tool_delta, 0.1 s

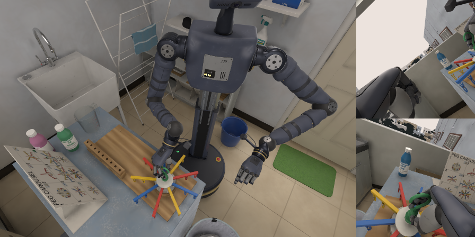R -44 853 391, 14 94 -31, -78 -9 -63, 12, tips 12 34 123, 27 58 126, 7 63 125, -10 43 55, -22 42 51. L 271 809 338, -42 77 -49, 51 64 58, 0, tips 21 -44 80, 17 -47 124, 6 -44 75, -10 -40 66, -22 -39 60. Base. Camera 1003, 2 76 65, 100 -2 0

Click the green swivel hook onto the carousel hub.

R497503503501498501488t506530487i493483493m499485494r500500500l501499501 L500498502500500500500t500500500i499499501m500500500r500500501l500501500 B500500500
